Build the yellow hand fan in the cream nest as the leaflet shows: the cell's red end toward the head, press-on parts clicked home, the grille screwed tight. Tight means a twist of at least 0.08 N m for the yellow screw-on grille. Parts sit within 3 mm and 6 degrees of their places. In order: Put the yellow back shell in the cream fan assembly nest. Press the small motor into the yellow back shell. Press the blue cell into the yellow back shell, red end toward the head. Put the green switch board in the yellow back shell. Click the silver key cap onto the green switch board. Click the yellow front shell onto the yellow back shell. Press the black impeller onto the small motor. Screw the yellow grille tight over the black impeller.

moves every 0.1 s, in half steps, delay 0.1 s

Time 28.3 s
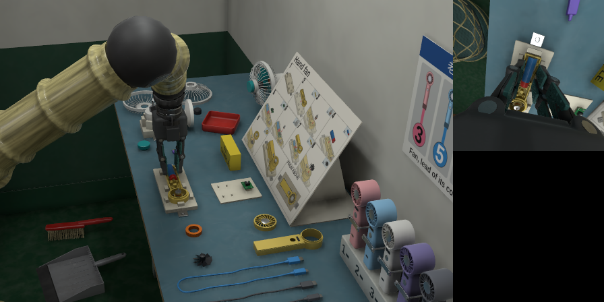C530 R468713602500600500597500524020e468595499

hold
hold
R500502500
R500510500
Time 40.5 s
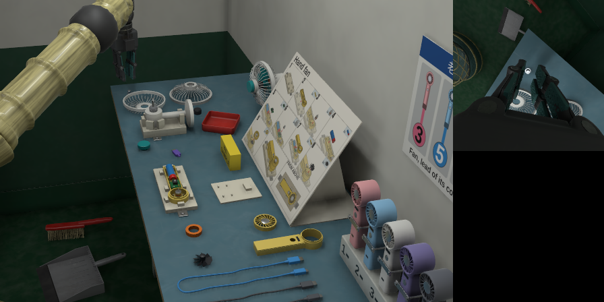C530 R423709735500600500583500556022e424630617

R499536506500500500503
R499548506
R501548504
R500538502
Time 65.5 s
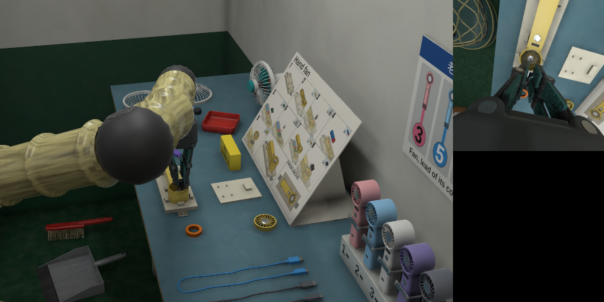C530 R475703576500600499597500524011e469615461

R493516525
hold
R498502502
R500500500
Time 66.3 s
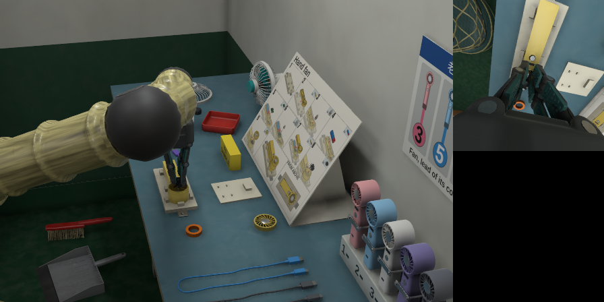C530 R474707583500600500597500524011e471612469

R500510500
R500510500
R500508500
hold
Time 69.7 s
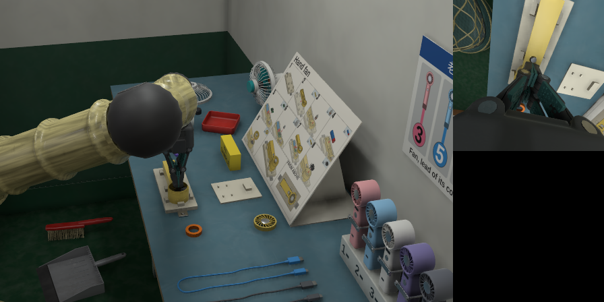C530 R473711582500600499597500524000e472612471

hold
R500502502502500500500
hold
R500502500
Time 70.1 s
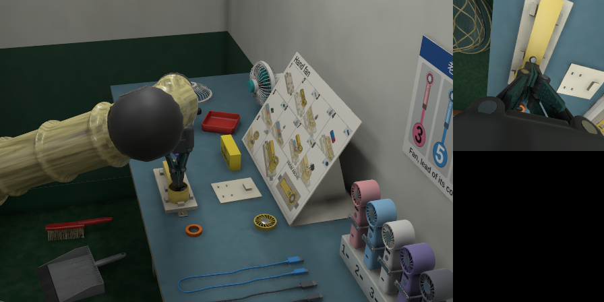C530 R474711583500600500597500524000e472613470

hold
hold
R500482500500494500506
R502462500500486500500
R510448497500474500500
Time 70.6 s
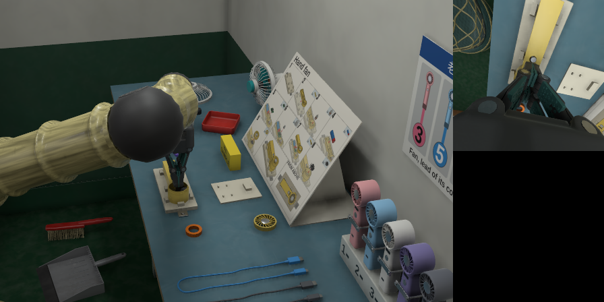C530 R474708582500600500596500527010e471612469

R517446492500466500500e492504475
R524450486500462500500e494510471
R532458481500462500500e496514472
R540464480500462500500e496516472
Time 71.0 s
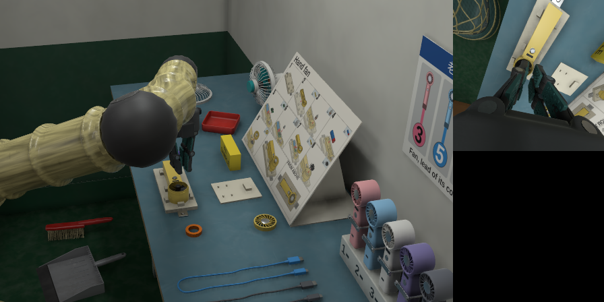C530 R477698580500600500588500547012e470613464

R543470478500462500500e496518474
R547480473498462498500e499520476
R548488471498460498500
R551496473500462500500
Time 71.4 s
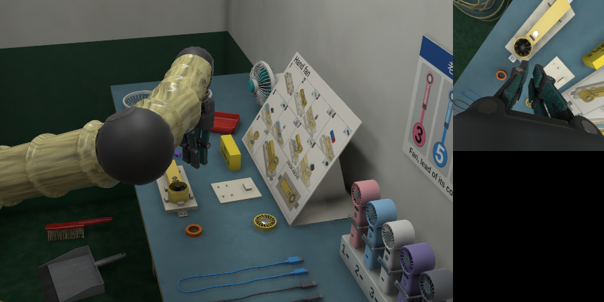C530 R487692575500600500571500571012e469617458

R551504473500462500500
R548512471500462498500
R548516471500462498500
R547520473500462500500
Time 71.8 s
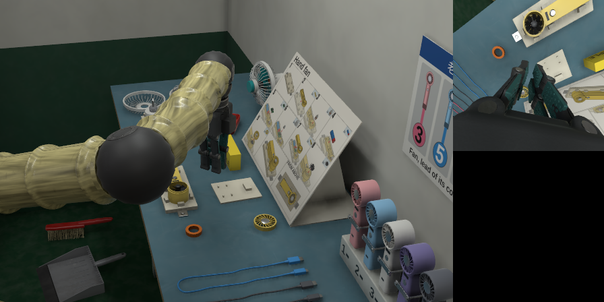C530 R498692569500600500547500588012e469623453

R545524473500462500500e506532485
R545528473500462498500e506532487
R543530474500462498500e504528487
R541530476500462498500e505526491
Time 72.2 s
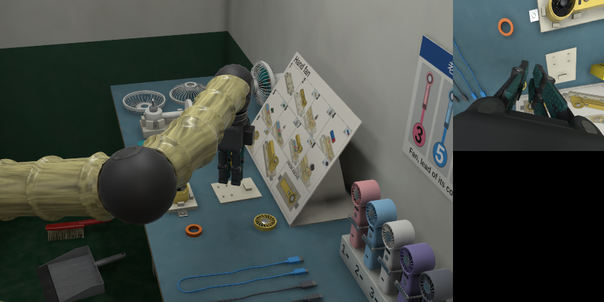C530 R509699562500600500517500599012e470630449

R539534478500462498500
R541536478500462498500
R535534479500464500500
R528526484500472500500
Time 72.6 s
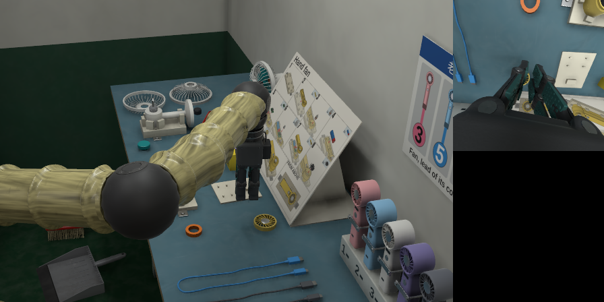C530 R517705558500600500492500600012e471634448

R517518490500480498500
R507508495500490498500
R502502498
hold
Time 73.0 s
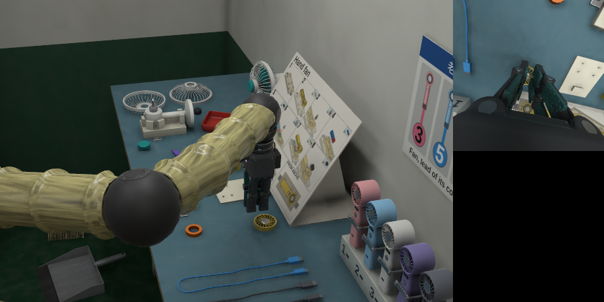C530 R521709555500600500476500597012e472636447

hold
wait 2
R498498502
hold
hold
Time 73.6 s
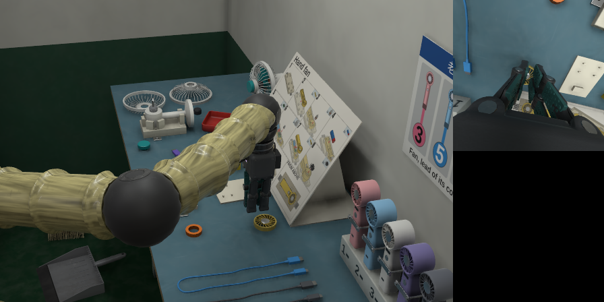C530 R521709555500600500476500597012e472636447

hold
R498498500500500500540
R498498502500500500540
R498500502500500500540
R498500500500500500533
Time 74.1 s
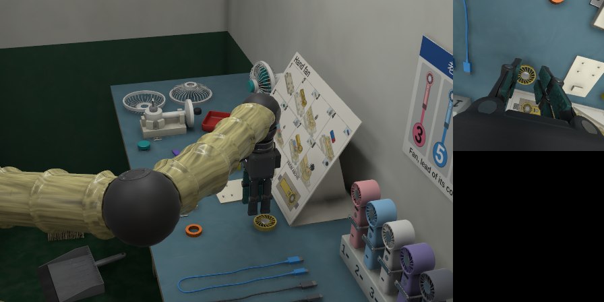C530 R521709555500600500476500597048e472636447

hold
R500498500
R507508503
R517522506
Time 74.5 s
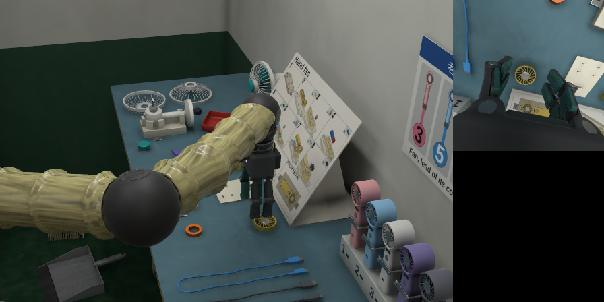C530 R521710555500600500476500597068e471636447

R525538507
R525548507
R517546506e512514514
R507532503e507514505
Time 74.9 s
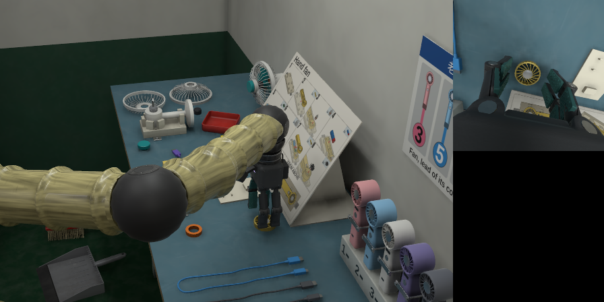C530 R527718556499600500476500597068e474637451

R500516500
hold
R498500500
hold
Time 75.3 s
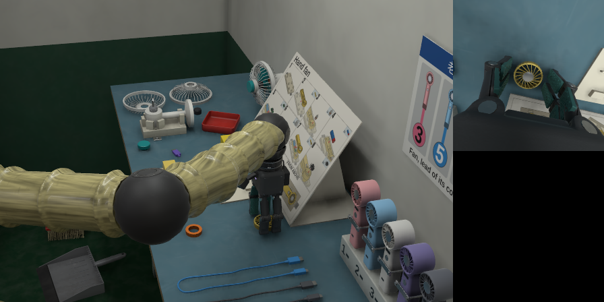C530 R527722557500600500476500597068e475639452

hold
R500498500500500500481
hold
hold
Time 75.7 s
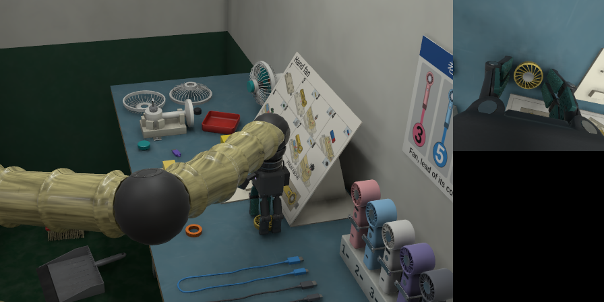C530 R527722556500600500476500597060e475639452

R498500502
hold
hold
hold
R500478500
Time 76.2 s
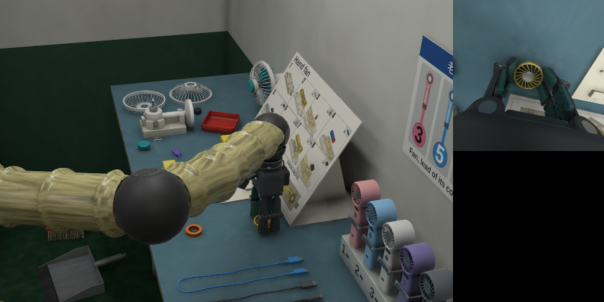C530 R527722557500600500476500597052e475639452

R496454501500498500500
R485432506500488500500
R468426515500476500500e491482495
R445430526498470500500e493484497
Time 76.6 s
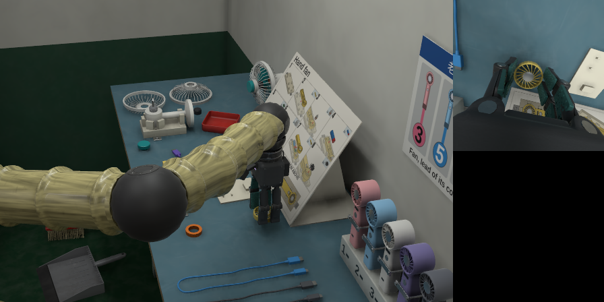C530 R526713557500600501472499596052e473636451

R426444533498468500500e494480501
R411462539500466500500e495478505
R403482540500464500500e497482507
R399500541500466502500e502488514
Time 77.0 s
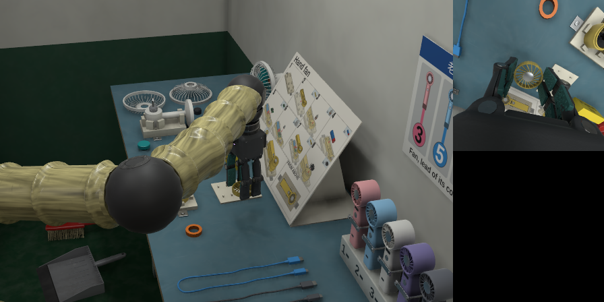C530 R511701563501600500450500587052e472632451

R401510542500466502500e507490519
R403518542500466502500e510490525
R407520540500468502500e510488531
R418522534500472502500e510490531
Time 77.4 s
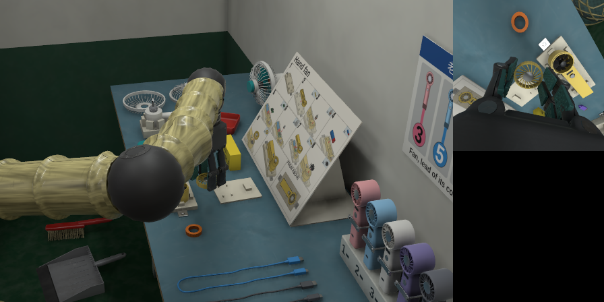C530 R490703572501600500430500571052e473629454

R436520529500476502500
R454516521500484502500
R471510512500490502500
R487504506
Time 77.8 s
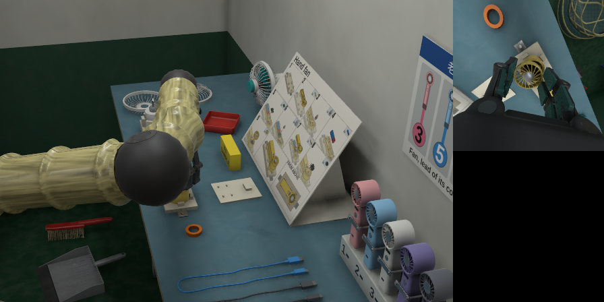C530 R475707578501600500418501557052e475627461

hold
R498500502
hold
hold
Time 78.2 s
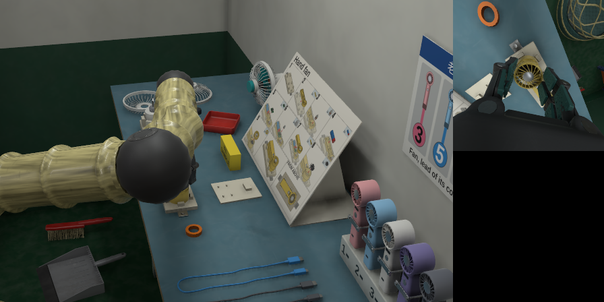C530 R474707579500600500417500556052e475627461

R500510498
R501518496
R500518498
R500512500
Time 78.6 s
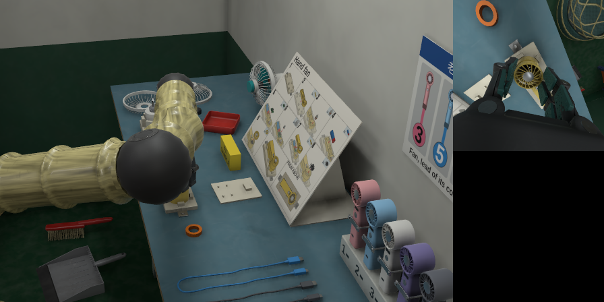C530 R475710578500600500417500556052e475628461

hold
hold
R498506500500530500500
R498506502500560500500e499494504
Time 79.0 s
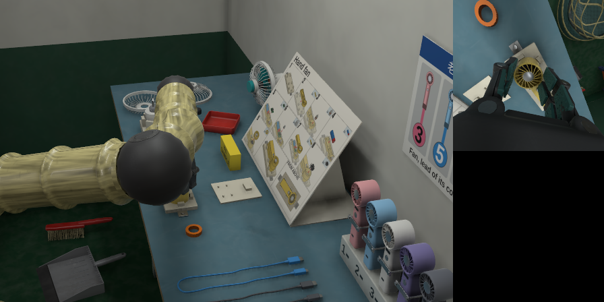C530 R475710578500600500417500556052e475628461

R498506502500584500500
R498506500500598500500e496490503
R498506500500604502500
R498504502500604502500e497486505
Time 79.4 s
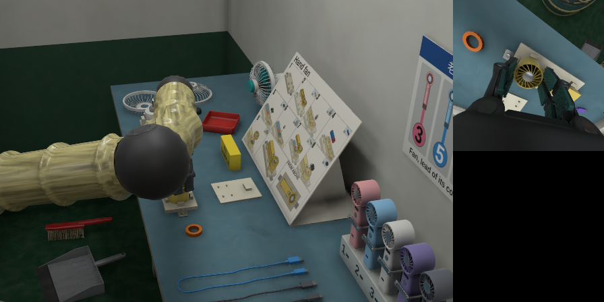C530 R474710578501600500461500592052e475625462

R498504502500604500500
R498504502500604500500e495480507
R498504502500606500500
R498504502500604500500e493480509
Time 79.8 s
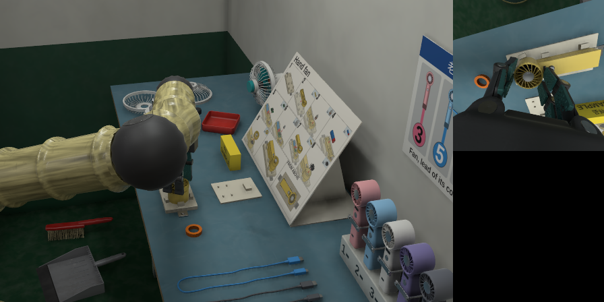C530 R474710578500600500545500589052e473620463

R498504502500604500500
R498504502500606502500e493480509
R498504502500604502500
R500504502500604500500e492476511
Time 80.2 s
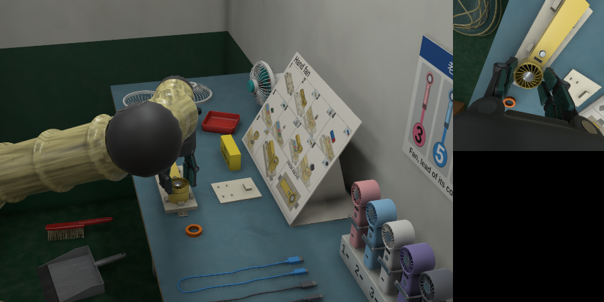C530 R474711578500600500591500541052e472616465

R500504500500604500500
R500504500500606500500e490472512
R500504500500606500500
R500504502500608500500e488468518
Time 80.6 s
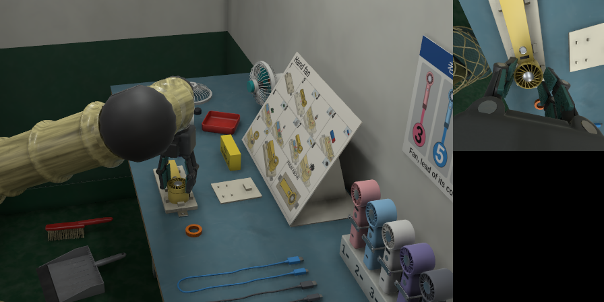C530 R475711579500600500590500456052e468608468

R500504500500608500500
R500504500500610502500e483462521
R500504500500610502500e481462523
R500504500500610500500e479460525
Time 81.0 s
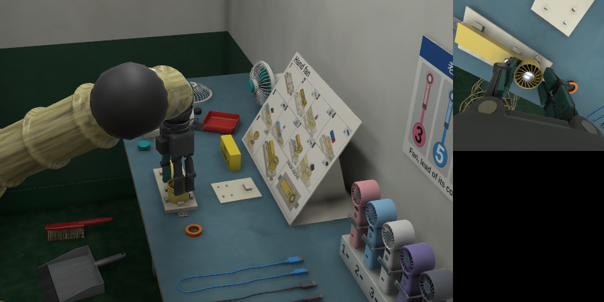C530 R475711578500600500530500405052e465600471

R500504500500608500500e478456527
R500504500500610500500e474452532
R500502500500604500500e473452534
R500502500500590500500e474458532
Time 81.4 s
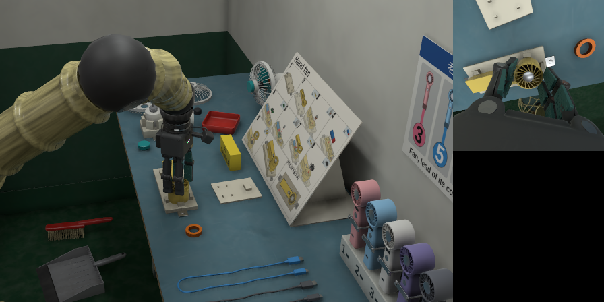C530 R475711578500600500461500408052e461593476

R502502500500566500500
R502502500500534498500
hold
hold
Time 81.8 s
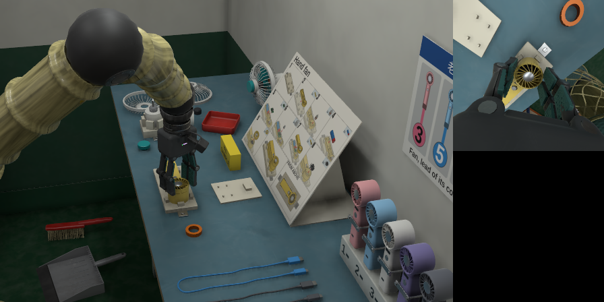C530 R474711578500600501422500437052e456586481

R502502500500500500511
hold
hold
hold
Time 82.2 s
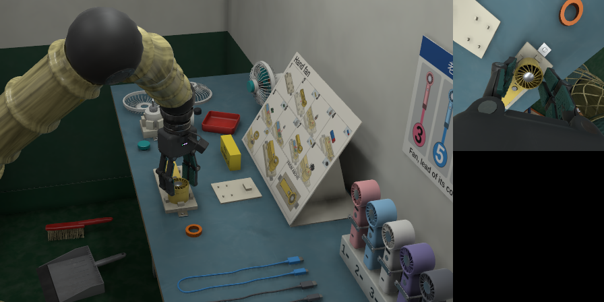C530 R475711578499600501422500438062e456586481

R498500500500496498500
R498500500500476500500e510516488
R498500502500448500500e521532477
R500500500500420500500
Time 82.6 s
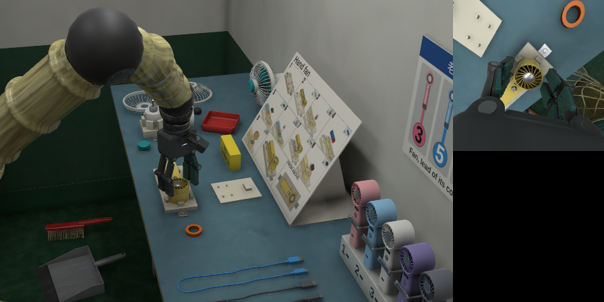C530 R475711578500600500426500432063e457587480

R500500500500402500500e528548470
R498498502500394500500e530552469
R500500502500392500500e527548474
R500502502500392498500e523544479
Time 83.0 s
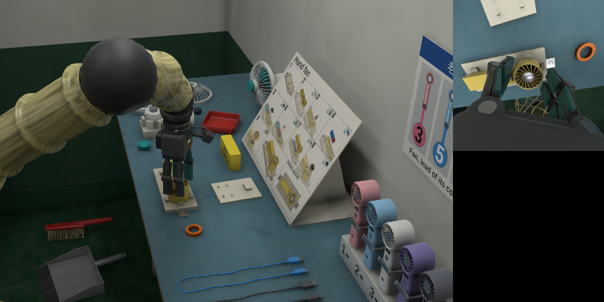C530 R475711578500600500486500401063e463597474

R498500502500392498500
R496500501500392500500e518540481
R498500500500392500500e518542481
R498502500500394500500
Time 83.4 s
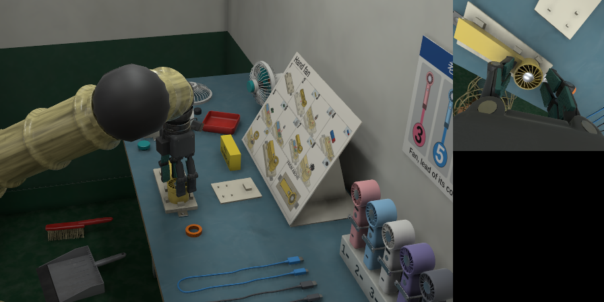C530 R475711579500600500562500422063e467606469

R498500502500396500500e514532488
R498498502500396500500
R498500500500396500500e512530488
R498500498500396500500
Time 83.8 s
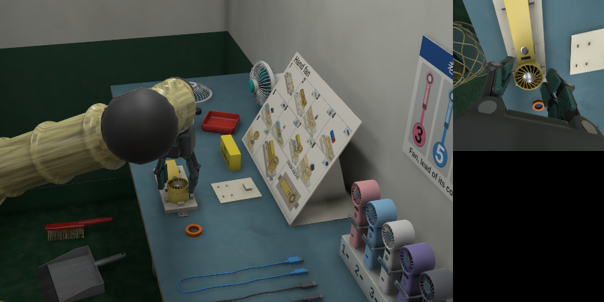C530 R475711579500600500599500490063e470613466

R498500500500398500500e511528490
R498500500500398500500
R498500500500398500500e509524491
R500500500500396500500
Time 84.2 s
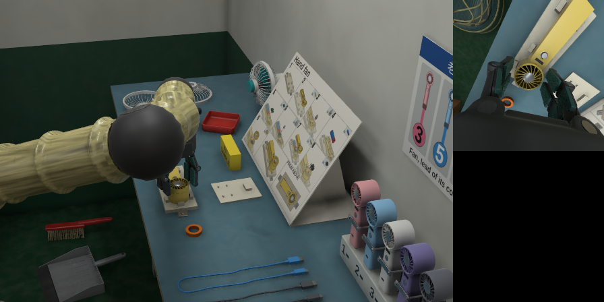C530 R474711578500600500578500562063e473618464

R500500500500396500500e507524493
R500500500502396500500
R498500500500398500500
R498498500500398500500e507520495
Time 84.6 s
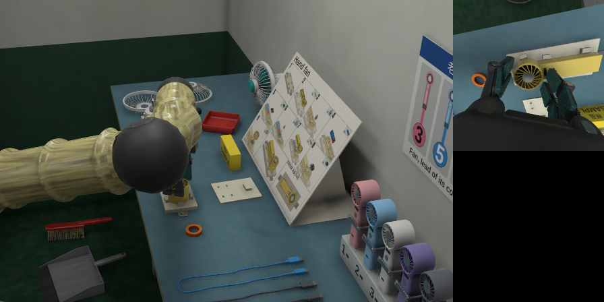C530 R474712578500600500512500599063e474624462

R498500502500396500500
R500502498500400500500
R500500500502412500500
R500498502502430500500e503516495
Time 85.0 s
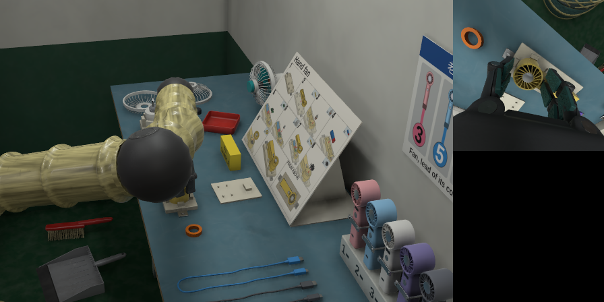C530 R474712578500600500433500575063e475627461

R500498500500462500500
hold
hold
R498500502500500500487
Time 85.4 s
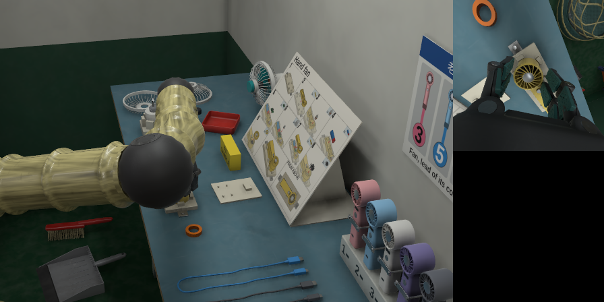C530 R475711578500600500417500556063e476629461

hold
R500500500
hold
hold
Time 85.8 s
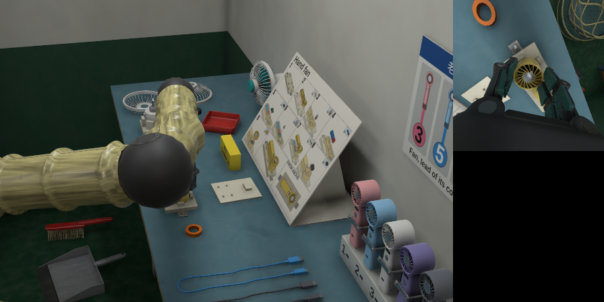C530 R475711578500600500417500556051e476629461

R498498500500518500500
R498498500500548500500
R498498500500574500500e496490503
R498500500500592500500
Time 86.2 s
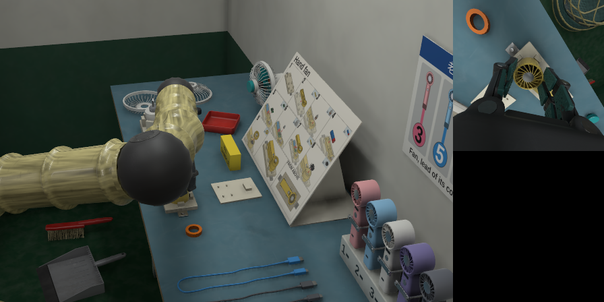C530 R475711578500600500433500574052e475628461

R498500500500600500500e495482505
R498500500498602500500e497484507
R498500500498604500500
R498500500500604500500e493478507
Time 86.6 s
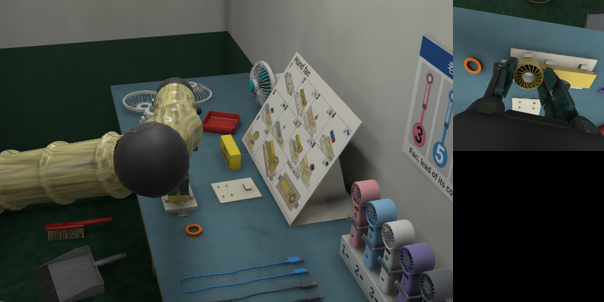C530 R475712578500600500501500600051e474625462

R498498502500604500500e495482507
R498500502498602500500
R498500500498602500500e493476511
R498500500500604500500
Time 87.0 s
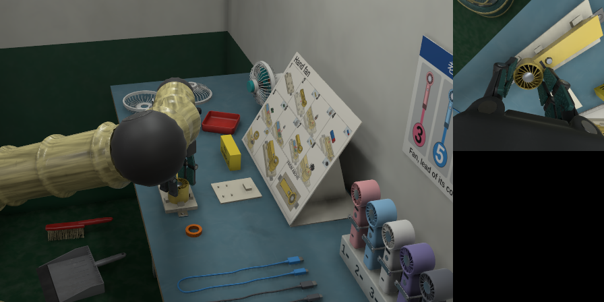C530 R474712578500600500571500571051e473620464

R498500500500604500500e491478507
R500500500500604500500
R500500500500602502500e490474514
R500498500498602500500e492472513
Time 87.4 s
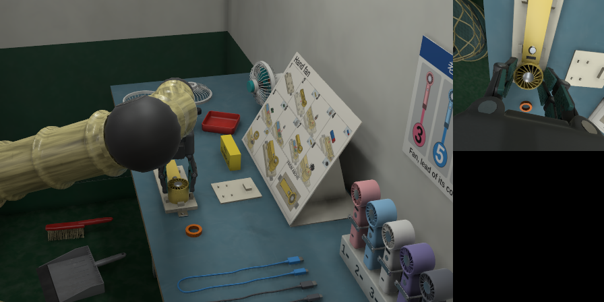C530 R475712579500600501600500501051e471615465

R500500500498604500500
R500500500500606500500e488470512
R500498500500608500500
R502498502500608500500e484464516
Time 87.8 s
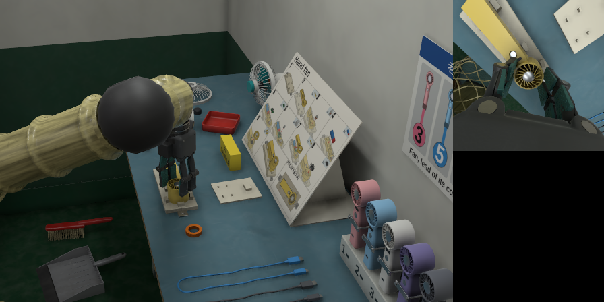C530 R474712578500600500572500430053e469608468

R507500507500610500500
R505500503500610498500e481460523
R502500502500610498500
R502500500500608500500e475456526
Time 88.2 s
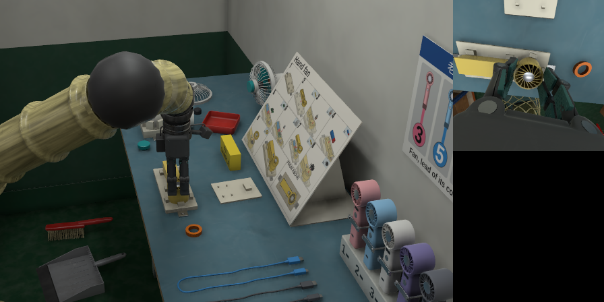C530 R475712578500600500487500401051e463598474

R502498500500606500500e473454526
R502500500500596498500e476458530
R502502500498578498500
R500500500500546500500
